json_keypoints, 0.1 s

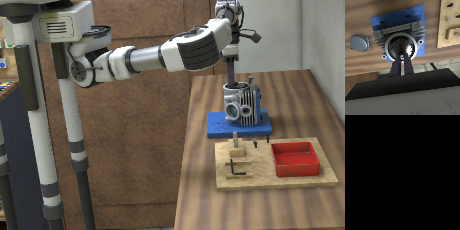R 633 189 157, 0 0 -100, 4 -100 0, 9. Base. Camera 628 -1573 657, -10 94 -32, 99 8 -8
{"arm": {"points": [633.4, 189.4, 277.4, 632.4, 203.8, 157.4, 633.7, 174.8, 157.4]}, "base": [0.0, 0.0, 0.000]}

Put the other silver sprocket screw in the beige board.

{"arm": {"points": [633.4, 189.4, 281.5, 632.0, 203.1, 161.4, 634.1, 175.4, 161.5]}}
